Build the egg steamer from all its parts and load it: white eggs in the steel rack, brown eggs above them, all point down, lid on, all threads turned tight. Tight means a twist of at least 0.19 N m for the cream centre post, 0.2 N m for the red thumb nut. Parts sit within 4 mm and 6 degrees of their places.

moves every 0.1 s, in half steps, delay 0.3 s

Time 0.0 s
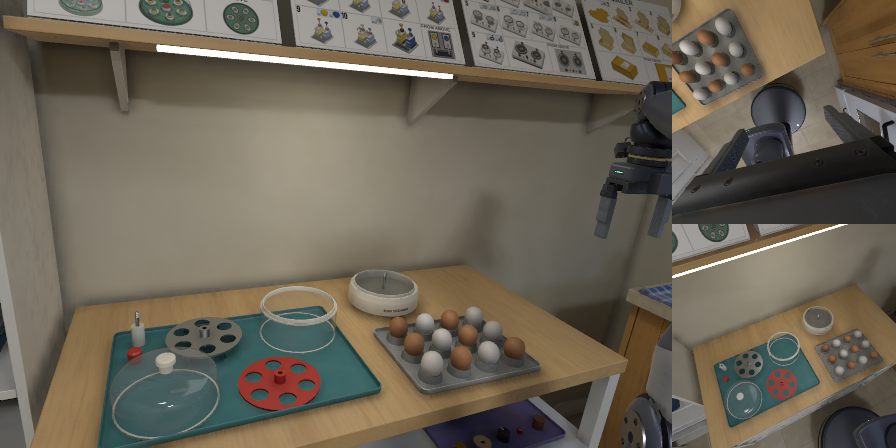C518 R638556434500600499597500523110e615506353

hold
R500496500
R500484500e500484500
R500468500e500466500
R501456498e500458500
R501448498e500458500
R500450500e501460503
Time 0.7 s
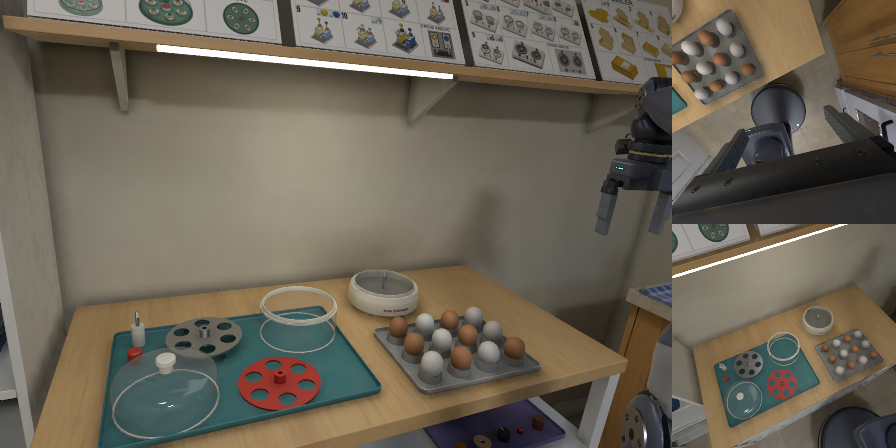C518 R638553434500600499597500523110e615505353

R502458501e501460503
R502462501e500460500
R500460500e500458500
R500458500e500458500
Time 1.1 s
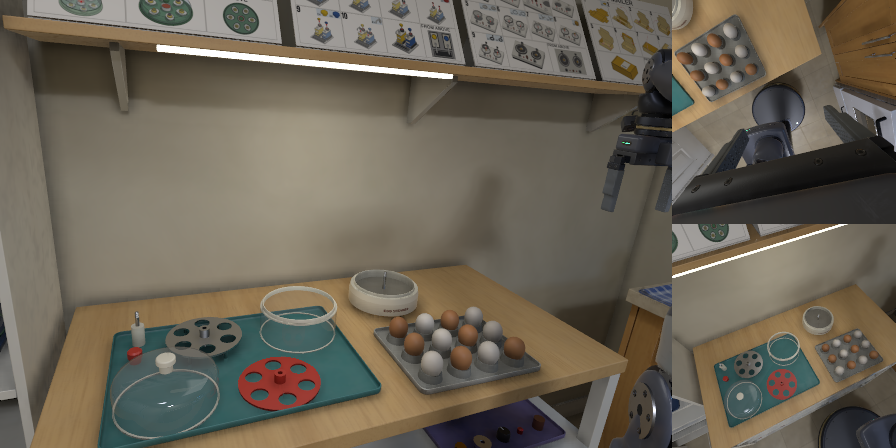C518 R638543434500600499597500523110e615496353

R501460498e500458500
R501462498e500458500
R500468500e499458497
R500480500e498470499
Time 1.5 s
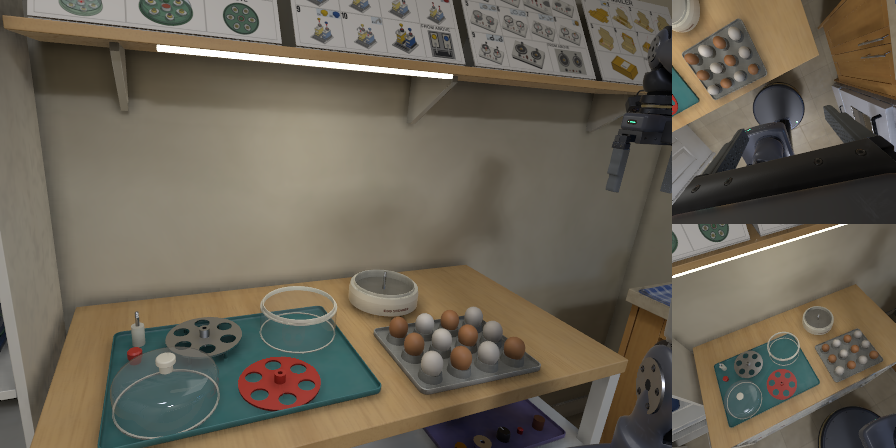C518 R638534434500600499597500523110e615487353

hold
hold
hold
hold
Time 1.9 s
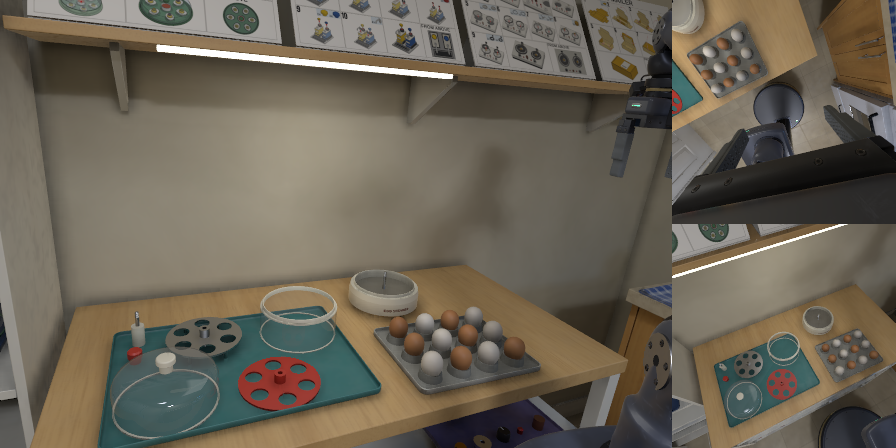C518 R638528434500600499597500523110e615478353

hold
B501502502
B502510508
B505520516
B507531525
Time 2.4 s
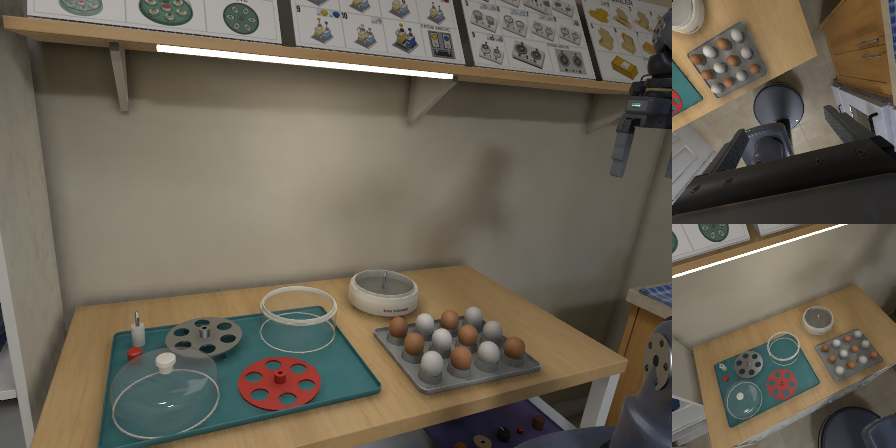C518 R638528434500600499597500523110e615478353

B509541532
B510550539
B512556545
B513560549
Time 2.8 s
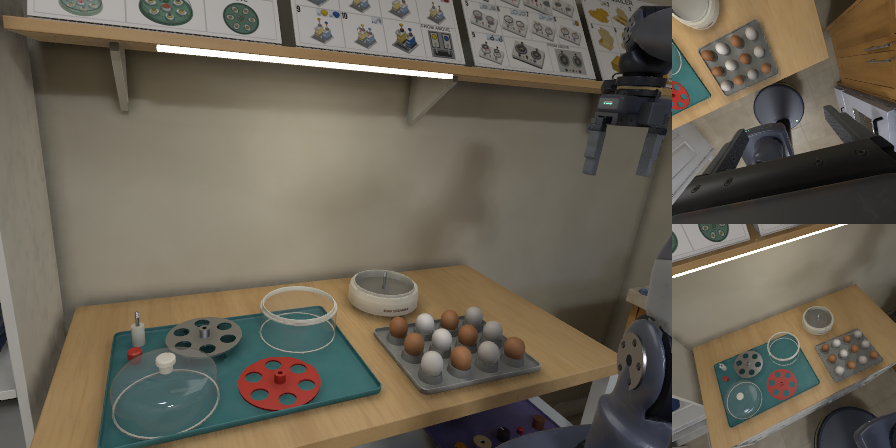C518 R623528435500600499596501528110e606478353

B513563551
B513565553
B513566553
B512562550
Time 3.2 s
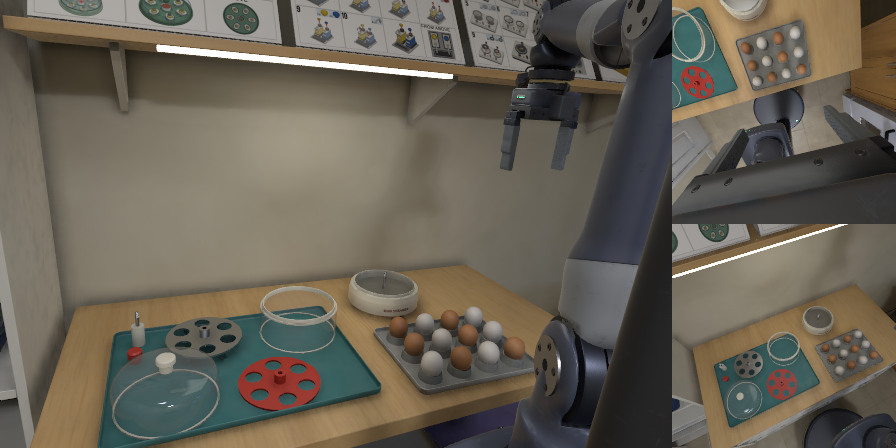C518 R583528434500600499591500541110e580478350

B511558547
B511553543
B510545536
B508537530
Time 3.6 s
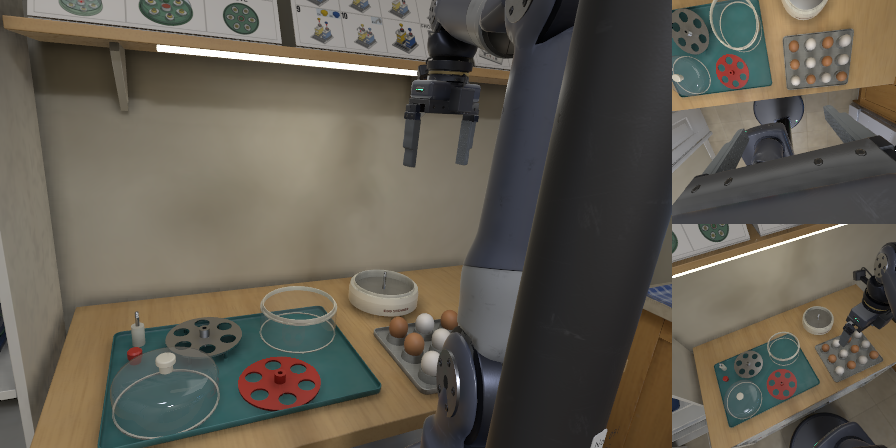C518 R540528425500600499583500555110e549478342

B506527522
B504517514
hold
hold
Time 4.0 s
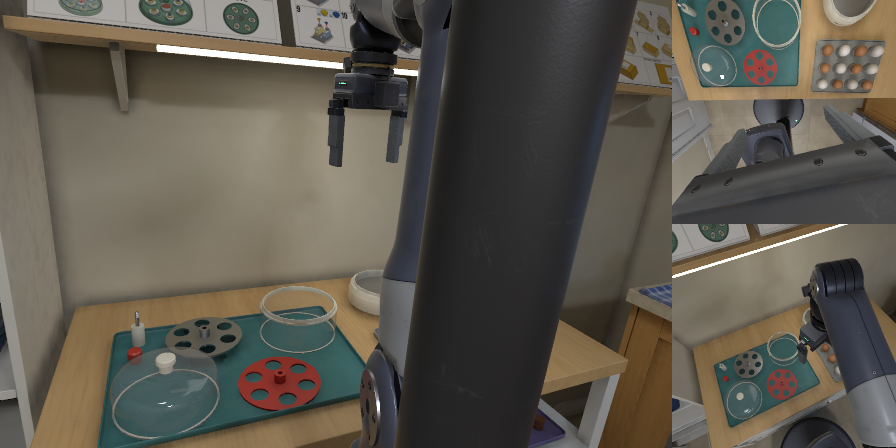C518 R512528415500600500577500563110e528478333

hold
hold
R495504501
R477526512503500502500
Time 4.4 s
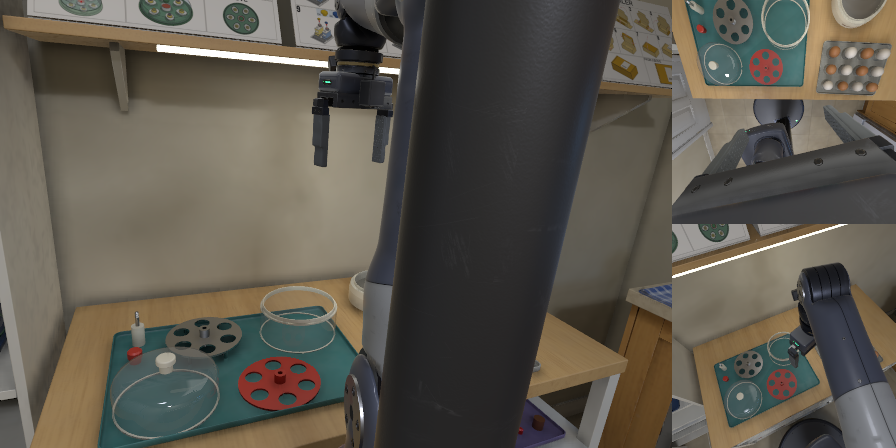C518 R508528414500600499576500565110e524478331

R454550524504502505500
R438566531506502506500
R431576536508502507460
R431576536509502508460
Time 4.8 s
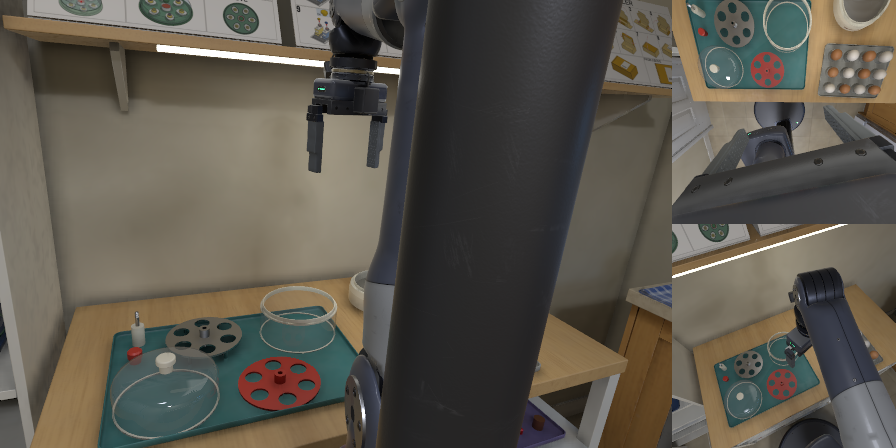C518 R505532416499600501576500564110e524478332

R428578537509502508460
R428576537509502508460
R430576538509502508460
R428578537509502508461
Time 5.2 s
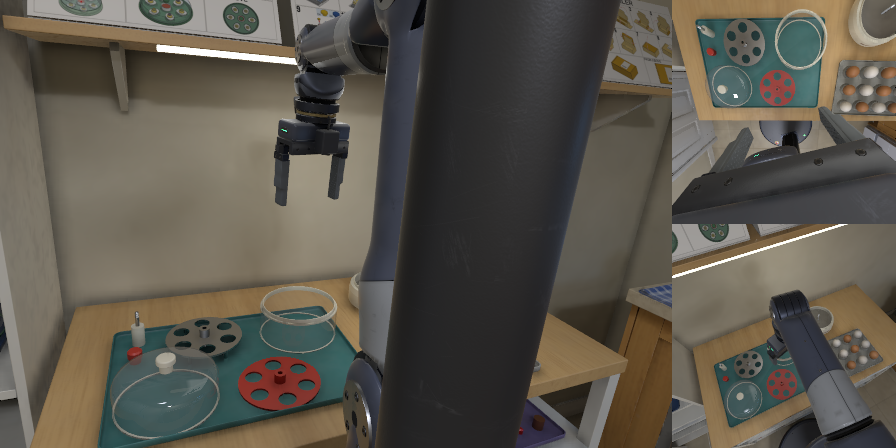C518 R490549423495600506578500563092e521479339

R428576537509502508500
R427576538509502508500
R430576538509502508500
R431574536509502508500
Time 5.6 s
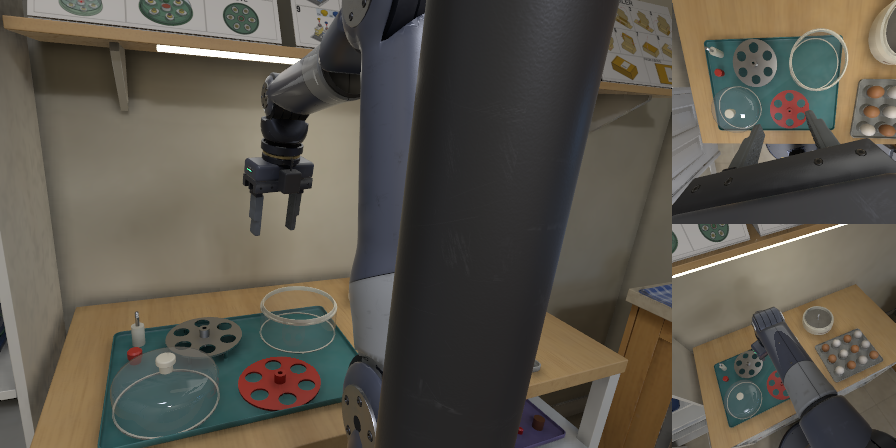C518 R474566431490599512579500562056e516481349

R428576537509502508500
R430578538509504508500
R434580534509504508500
R438584531509502508500
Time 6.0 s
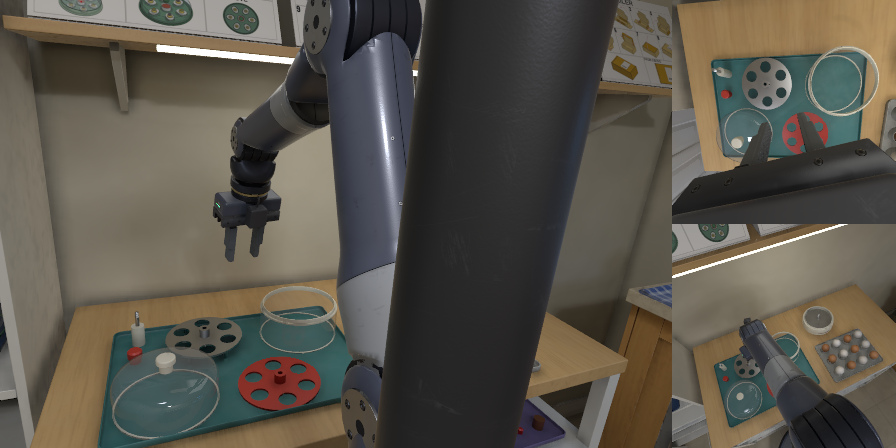C518 R458583439486597519580500560040e507486361

R449584528509500505500
R459586523507500504500
R470582515505502503500
R482580511
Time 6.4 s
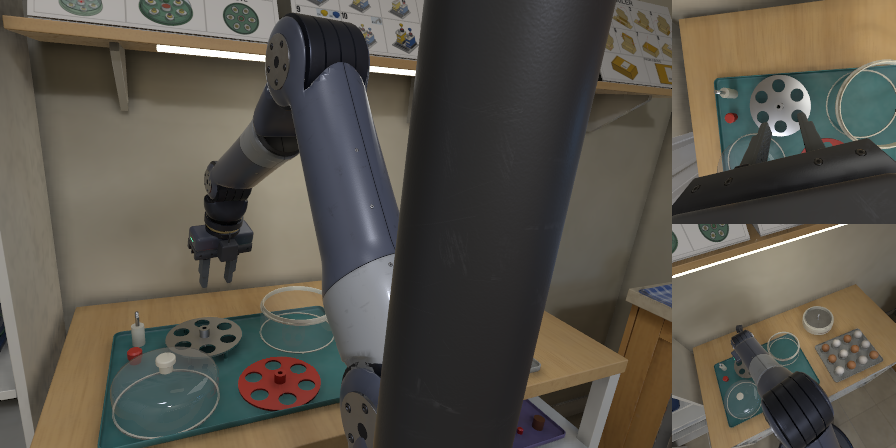C518 R444601446482595525581500559040e496495372

R492572507502500504500
R498540503
hold
R501498498
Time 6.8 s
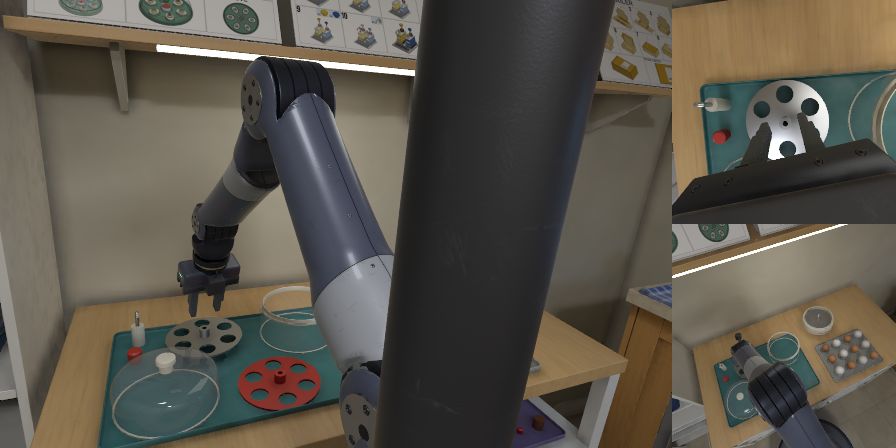C518 R438619449481594527581500558040e487505381

hold
hold
hold
R503496499
hold
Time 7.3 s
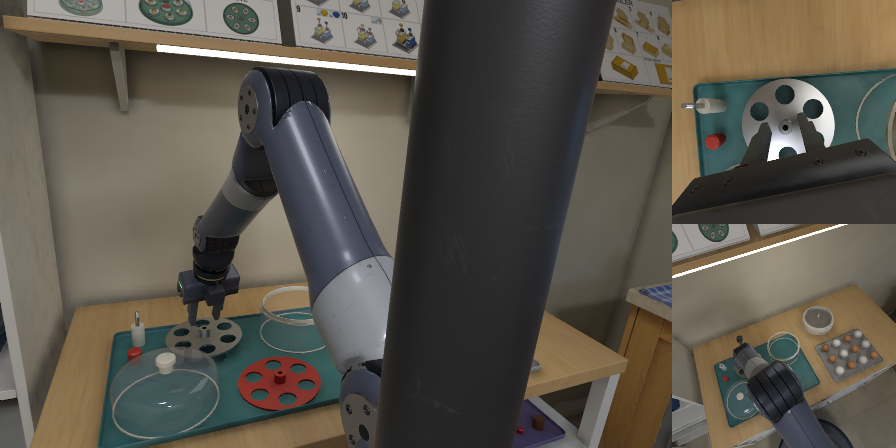C518 R438623449480594528581500558040e486508384

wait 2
R502514497
R501528494
R501534494
R500528496501500498500
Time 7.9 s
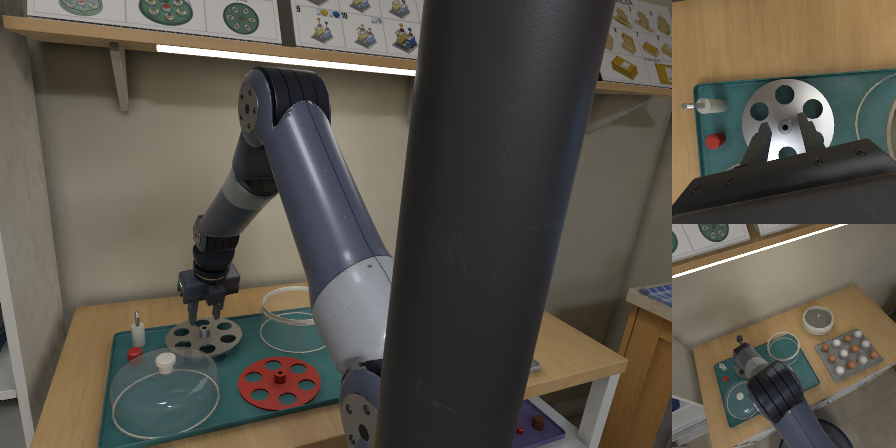C518 R438623449480594528581500558040e486507383

R501514498
hold
R503498499
R503500499500500500460
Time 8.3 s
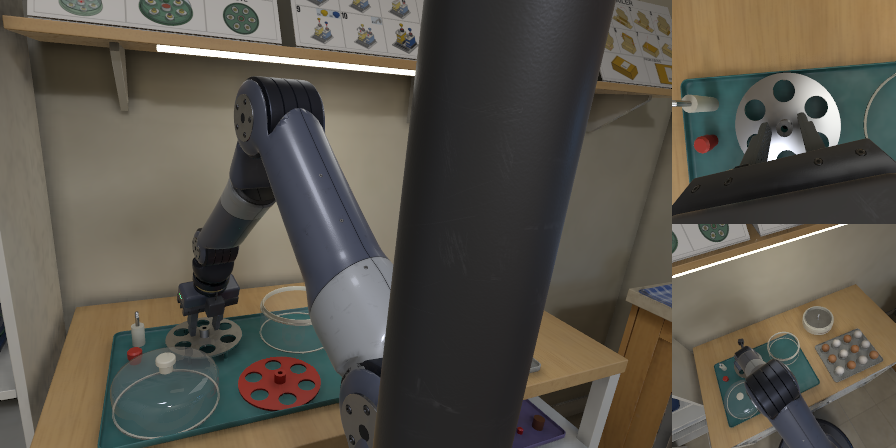C518 R438629448480594528581500558040e484511386

hold
R501498498
hold
hold
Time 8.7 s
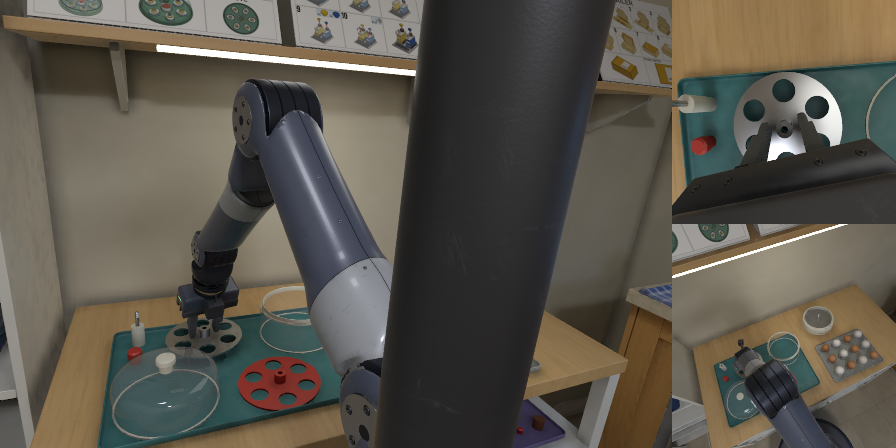C518 R438630448481594528581499558036e483511386

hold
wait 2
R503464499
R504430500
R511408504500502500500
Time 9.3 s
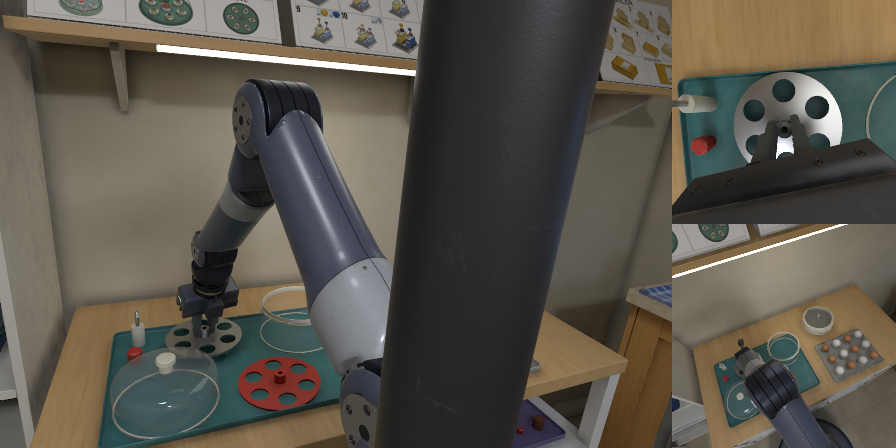C518 R438630448481594528581499558021e483511386

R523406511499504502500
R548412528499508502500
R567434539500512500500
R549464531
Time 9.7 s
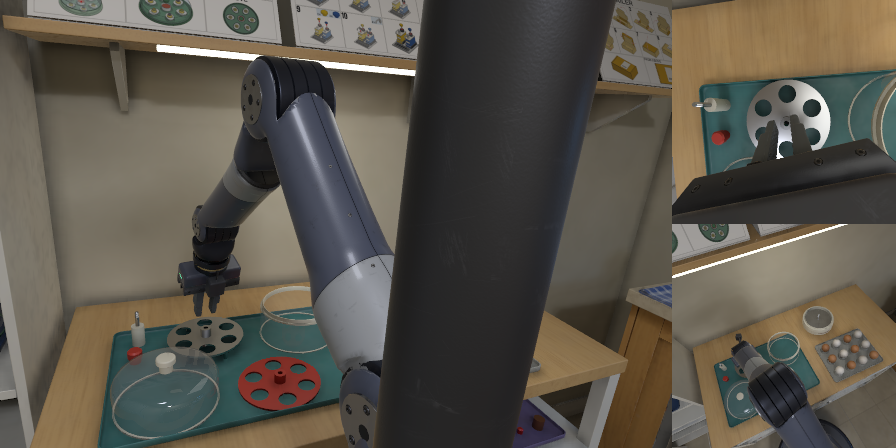C518 R439615449481594528582499558015e487505381

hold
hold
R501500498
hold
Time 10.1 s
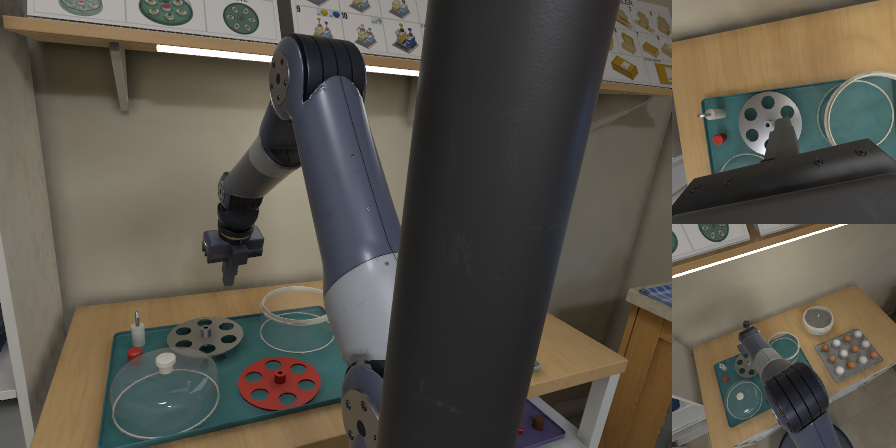C518 R449603455482594529585500553000e495499379

R494506494500498500540
R473522482500494500500
R457542470500492500500
R455558469500492500500
R463566476500494500500
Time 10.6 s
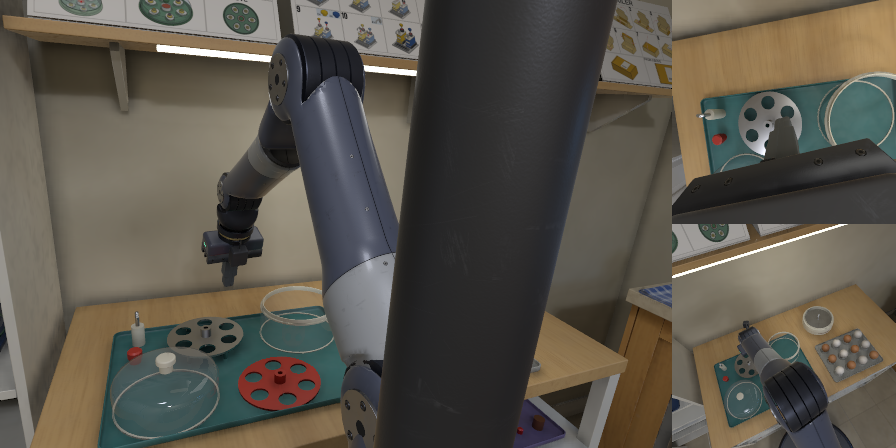C518 R449604455482594529585500553000e495499379

R479566485
R492552493501498503500
R501526498
hold
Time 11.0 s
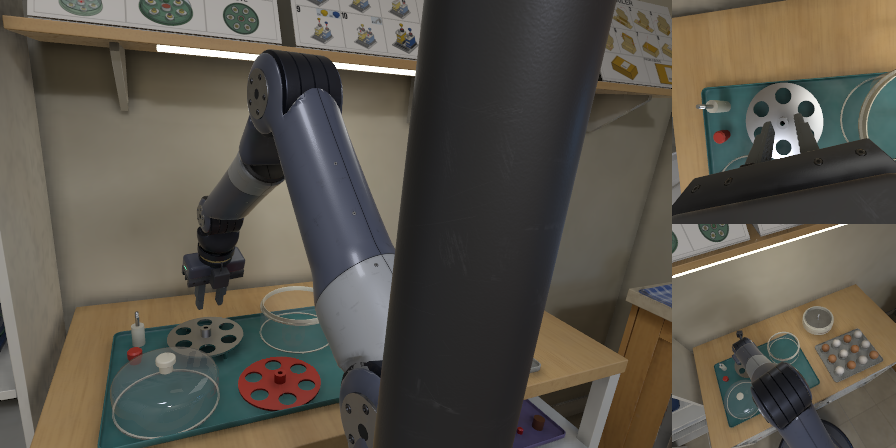C518 R440616449481594528582500558035e488504381

hold
hold
R501512498
R501526498
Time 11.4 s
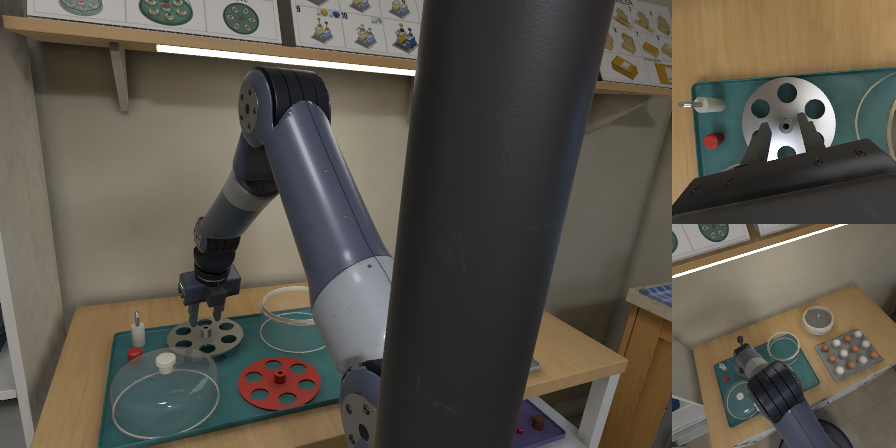C518 R439623449480594528581500558040e486507384

R501532498
R503526499
R503512499
R503502499
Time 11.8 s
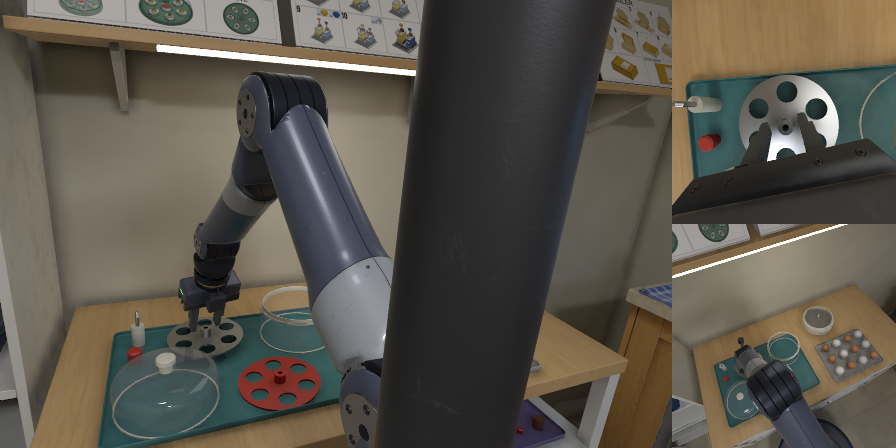C518 R439627449480594528581500558040e485509385

hold
R501498498500500500460
R501498498
hold
hold
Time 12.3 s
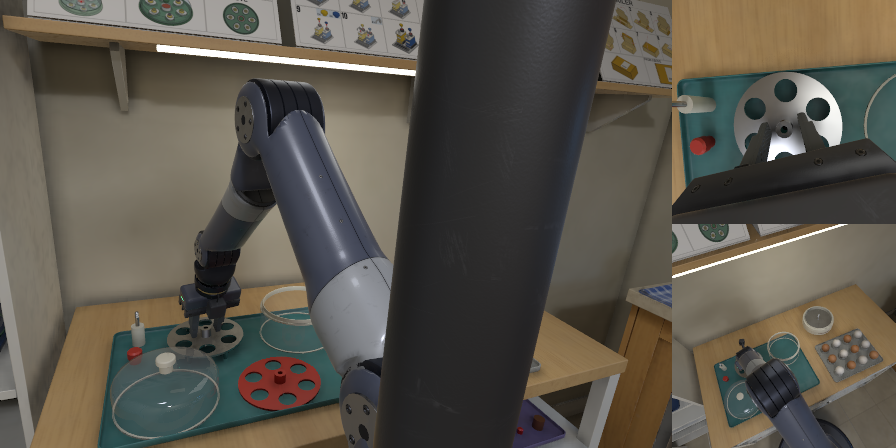C518 R439630449480594528581500558040e484511386

hold
hold
hold
hold
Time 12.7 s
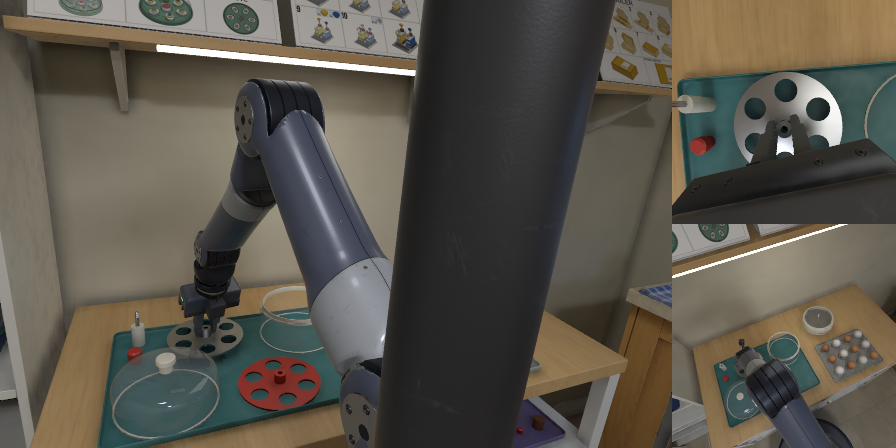C518 R439630448480594528581500558021e484511386

R503466499
R504430500
R511406504500502500500
R523404511500504500500
R547414527500508500500
R572430544500510500500
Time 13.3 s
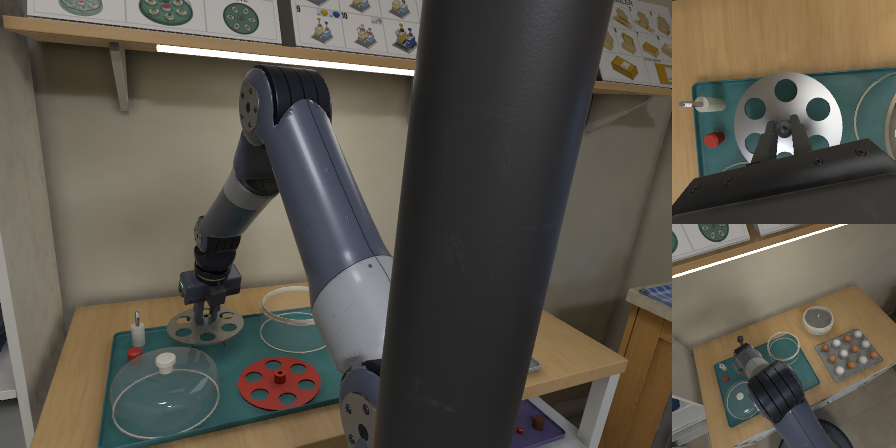C518 R439620449480594528581500558021e486507383

R591454558500514500500
R602474564500516500500
R604488565501518498500
R605494566501518498500
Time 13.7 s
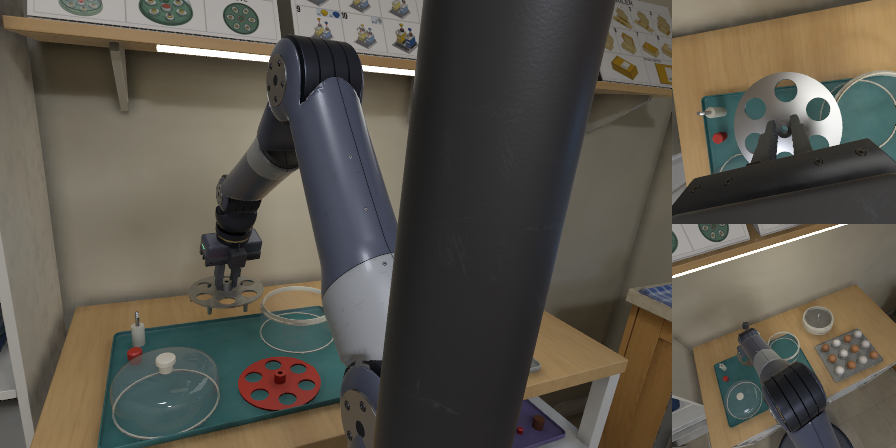C518 R451603456482594529585500553021e495499379

R607496567500518500500
R607496567502518501500
R607494567503518499500
R606496564501516498500
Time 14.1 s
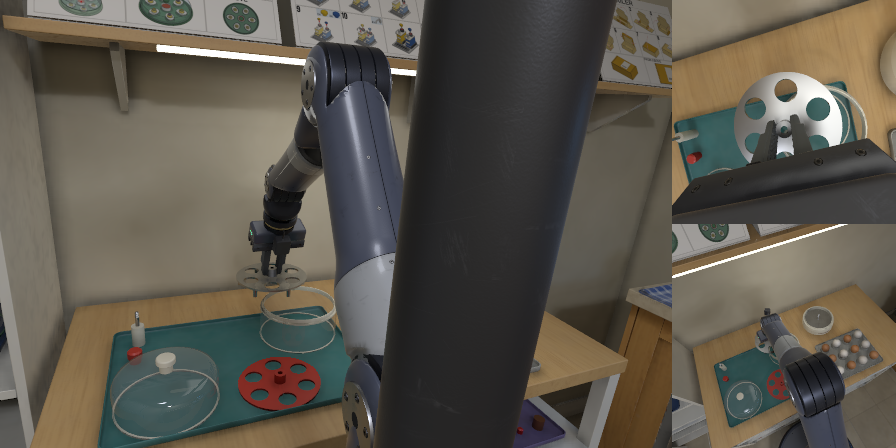C518 R473601471486594531591500541021e504500384

R605494563500516500500
R604494565500518500500
R607494567501518498500
R607496567503518499500
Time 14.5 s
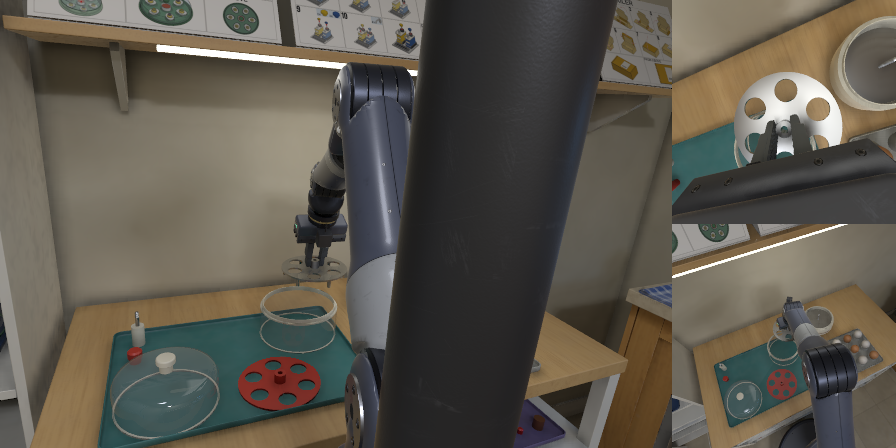C518 R496601485490594532596500529021e513504391

R605498563503516499500
R603502562500516500500
R590512557500516500500
R577524547503514499500
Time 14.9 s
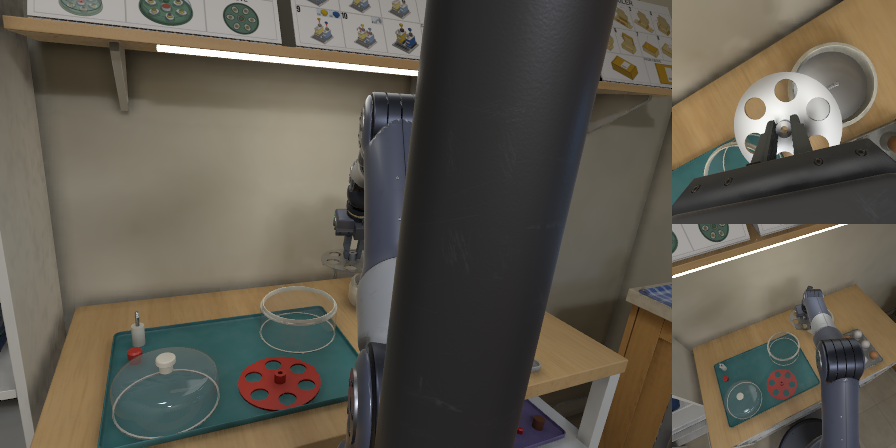C518 R519600500494594534599500516021e523512400

R553538533503508499500
R535546520501506498500
R514528508
hold
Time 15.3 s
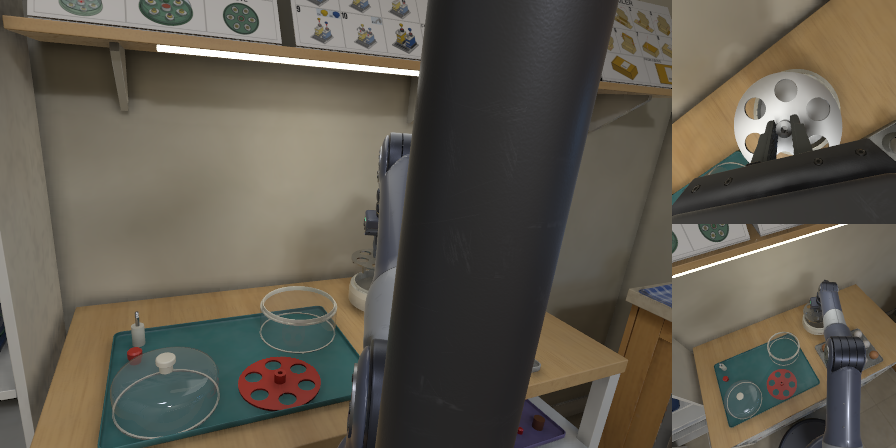C518 R538605512498594534600500506021e531526409

hold
hold
R499498497
hold
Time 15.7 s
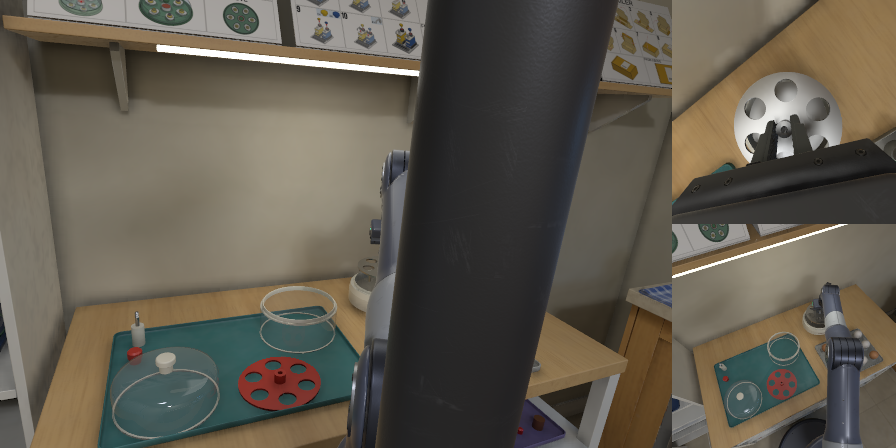C518 R541610514499594534600499504021e533533412

hold
R498498496
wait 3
R501498498
R501500498
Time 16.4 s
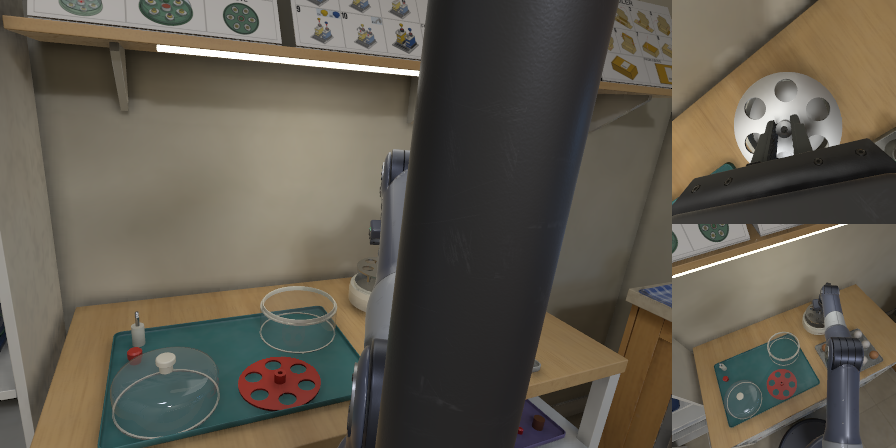C518 R541611514499594534600499504021e533533412

R499504497
R499508497
R499510497
R501510498
hold
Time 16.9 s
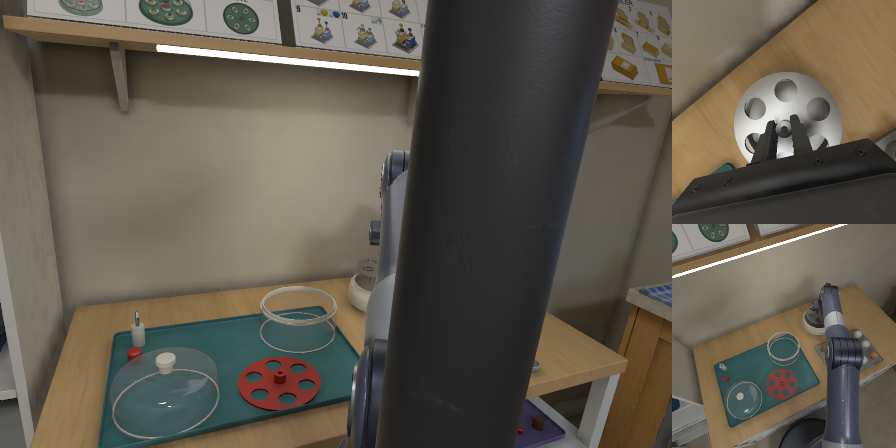C518 R541611514499594534600499504021e533533412

hold
hold
R499496497
R499498497
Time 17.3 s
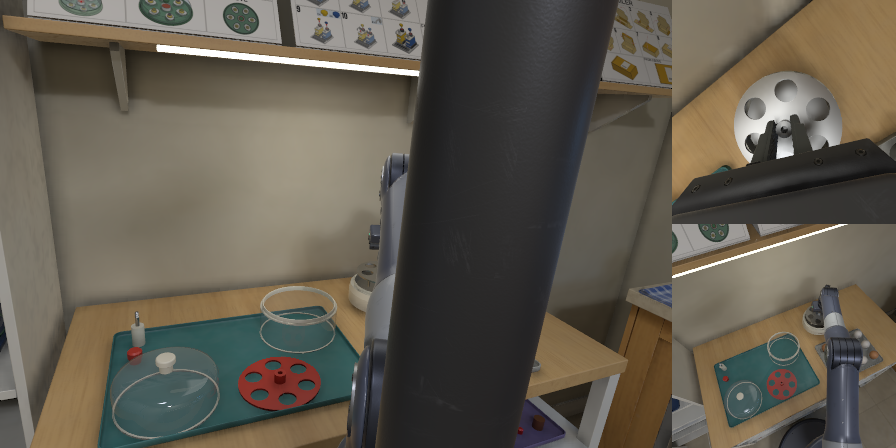C518 R541614514499594534600499504021e533534413

R499508497
R499518497
R501524498
R501522498
R502520497
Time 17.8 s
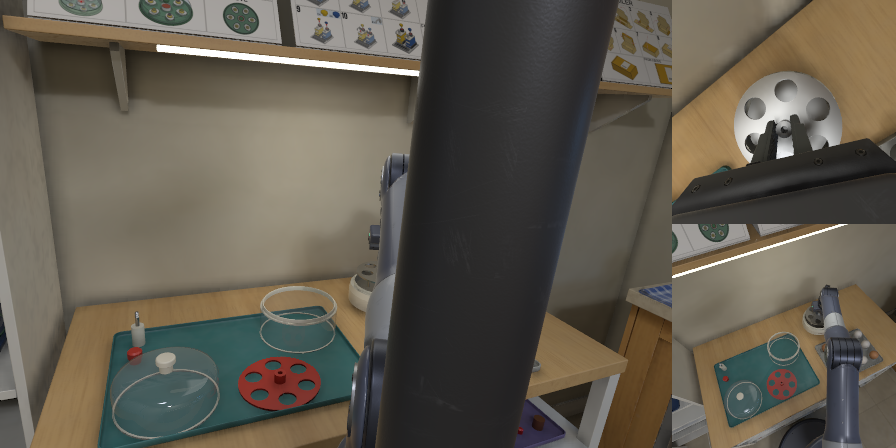C518 R541615514499594534600499504021e533534413

R499512497
R499506497
hold
R499500497500500500500
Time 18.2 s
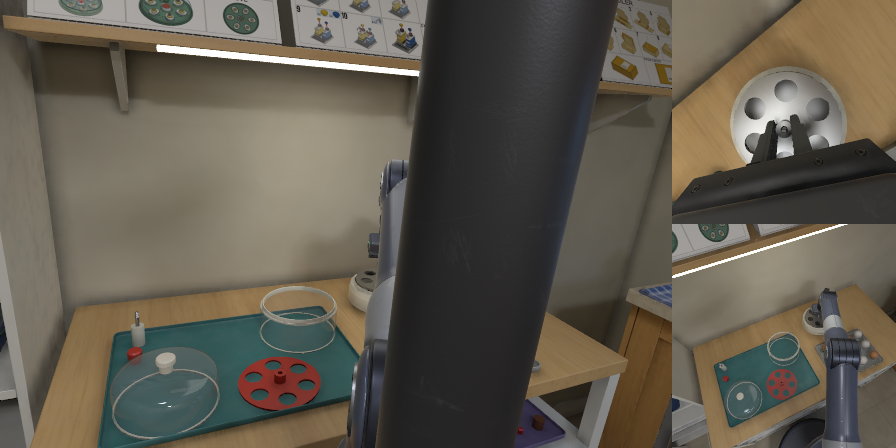C518 R541620514499594534600499504021e533537414

hold
R501500498500500500515
hold
hold
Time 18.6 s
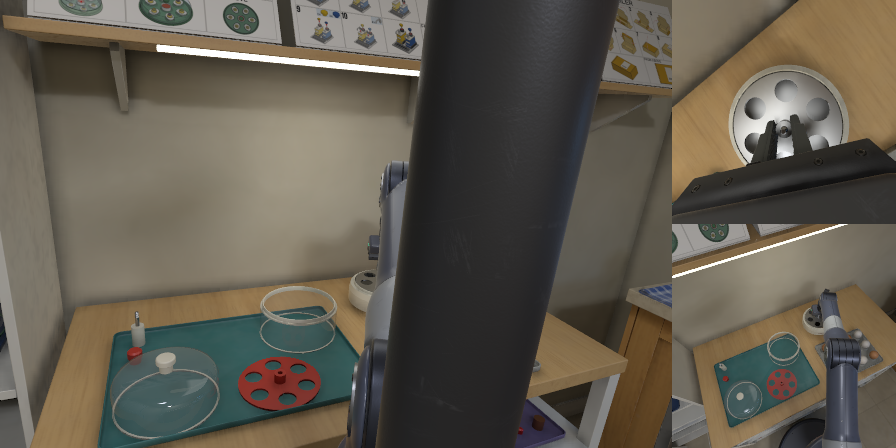C518 R541621514499594534600500504021e534537414

R499496497
R499492497
R499464497
R494434494500498500506
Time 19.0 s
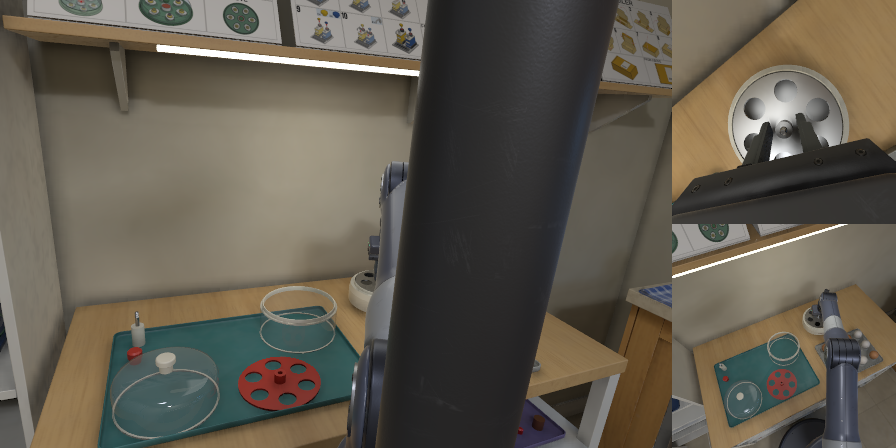C518 R541621514499594534600500504036e534538414

R465430480498492499500
R430446462496484500500
R405474449493478500500
R391492441491474499500
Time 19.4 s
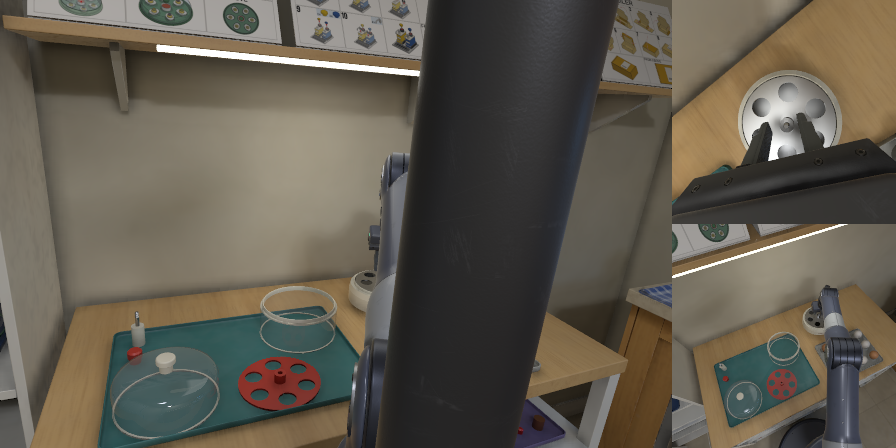C518 R539612513498594534600500505042e533534413

R389502440490474497500
R389502440492474498500
R386504438491472499500
R389502440492474498500
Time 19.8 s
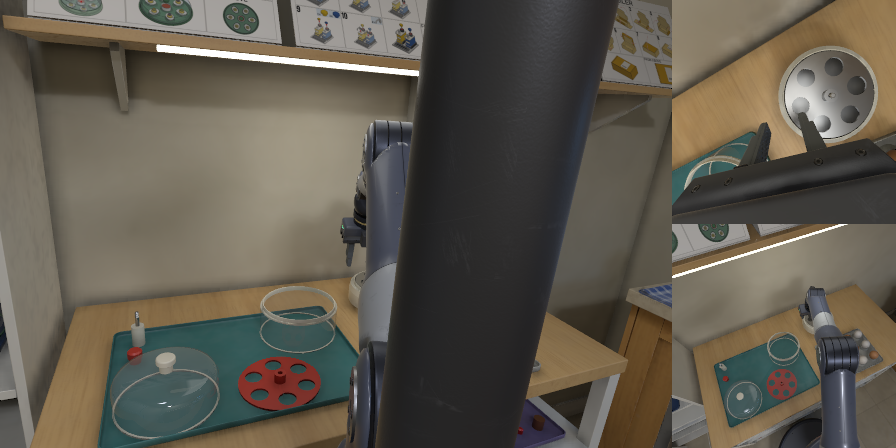C518 R518608502494596529598500522042e525522407

R386502441492474498500
R389502440490474497500
R389502440490472497500
R391502441493474496500
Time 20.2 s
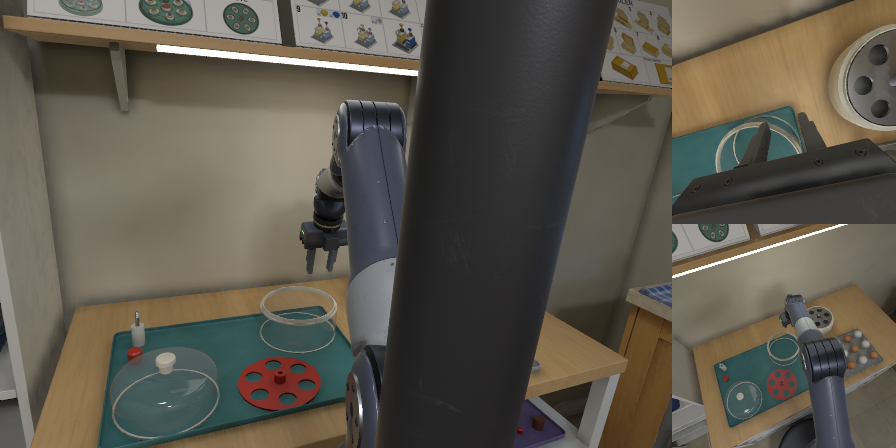C518 R494608490491597522591499541042e514515402

R387502439493474496500
R389502440493474496500
R392502442493474496500
R391502441494474494500
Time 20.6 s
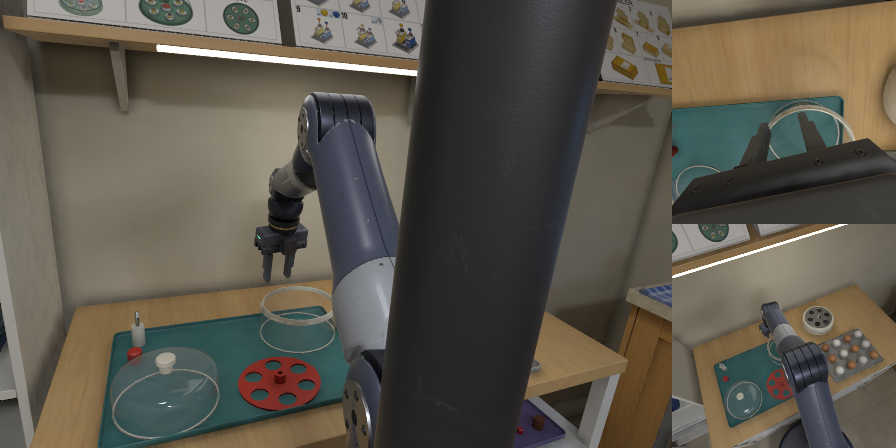C518 R469609477491599514581500559042e502514398

R389502440494474494500
R392504442494474494500
R390502443494472494500
R392502442496474495500
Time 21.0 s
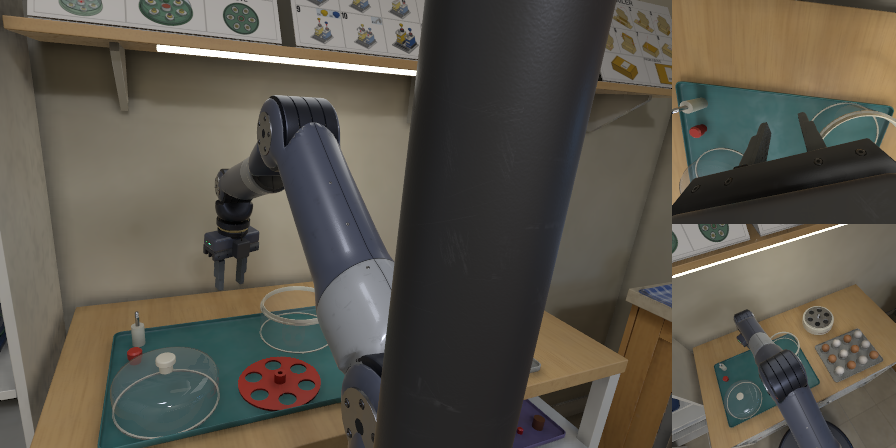C518 R445610464493599507568499573042e489515394

R392502442496474495500
R401504447496476495500
R420514458496482495500
R445520471498488496500
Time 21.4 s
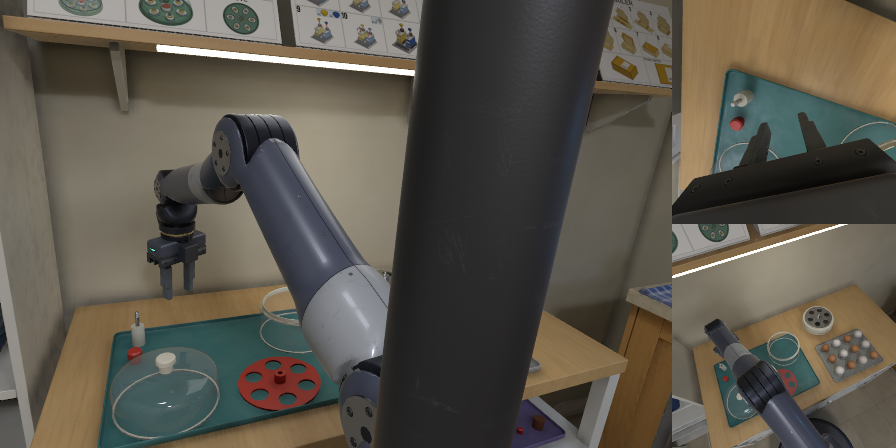C518 R420611452497600502552500586042e476522390

R476516486
R496504495
hold
hold
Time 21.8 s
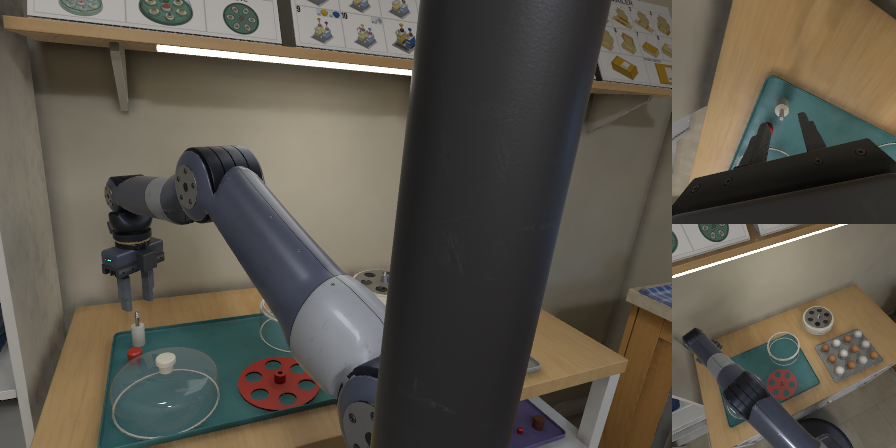C518 R405614444501600500541500591042e465533387

hold
R503498499500498500500
R503510499
R501534498
R501552498
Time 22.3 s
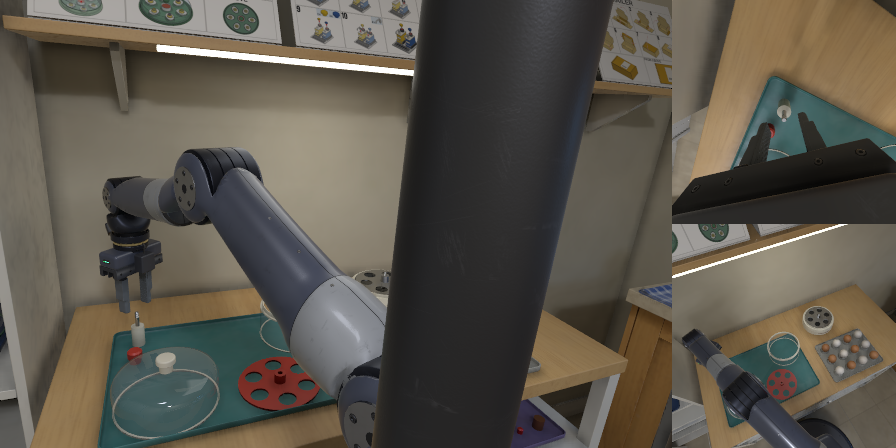C518 R405615444500600500541500591042e464533387

R501556498
R503556499
R501552498
R501536498
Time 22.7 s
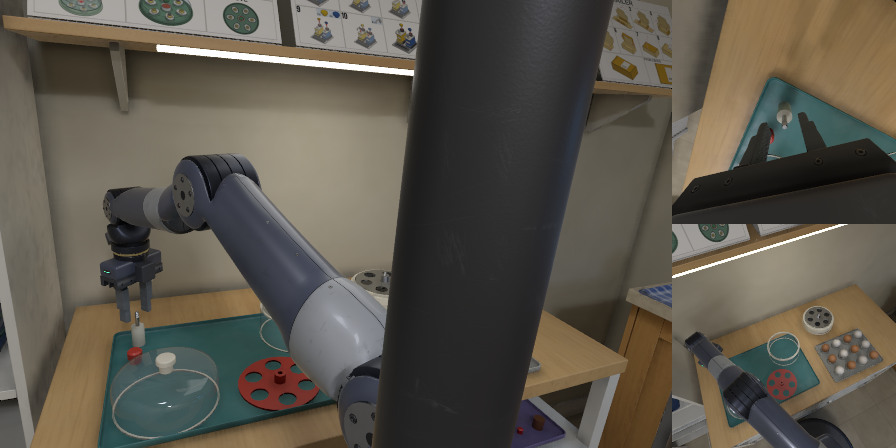C518 R405621444500600500540500592042e463536388

R501516498
R503502499
hold
R503498499499500502460
